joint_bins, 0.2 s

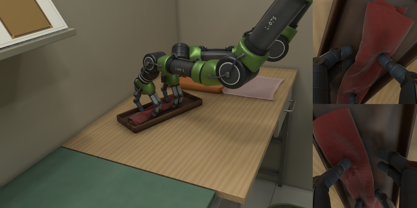R joints -25 24 70 -31 -67 -124, 635 -22 34, 3 4 -100, -90 43 -1, 47, tips 0 -34 145, 12 30 147, -12 30 147. L joints -13 28 64 -8 -54 -163, 686 87 31, -3 -5 -100, 100 1 -3, 46, tips 0 33 145, 12 -30 146, -12 -30 147. Torso joints 656. Base. Camera 37 1024 593, 49 -76 -42, -86 -50 -10

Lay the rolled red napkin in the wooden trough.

128 127 140 130 118 122 111 128 127 128 128 129 128 128 129 128 128 127 142 129 116 126 107 128 129 128 128 127 128 128 128 128 128 128 128 128
